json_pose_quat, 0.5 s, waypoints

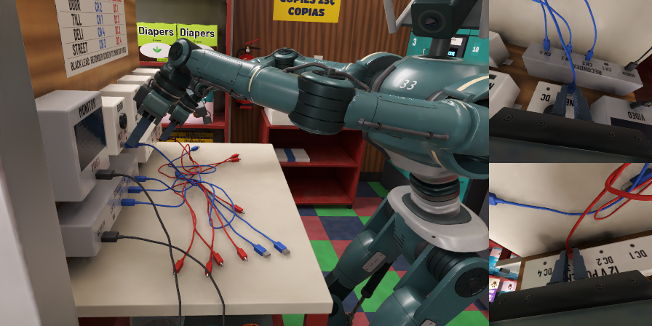R 689 -344 86, 57 0 -82, 1 100 0, 11. L 691 48 210, 57 -1 -82, 0 100 -1, 14. Base. Camera 509 766 456, -8 -92 -38, -100 7 4
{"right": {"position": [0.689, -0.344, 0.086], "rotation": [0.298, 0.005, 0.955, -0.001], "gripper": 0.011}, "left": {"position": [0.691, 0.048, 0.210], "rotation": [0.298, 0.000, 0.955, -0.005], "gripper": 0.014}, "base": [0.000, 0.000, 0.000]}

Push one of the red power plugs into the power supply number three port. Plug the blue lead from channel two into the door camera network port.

{"right": {"position": [0.702, -0.345, 0.086], "rotation": [0.300, 0.006, 0.954, -0.001], "gripper": 0.000}, "left": {"position": [0.707, 0.048, 0.209], "rotation": [0.300, 0.000, 0.954, -0.005], "gripper": 0.000}}
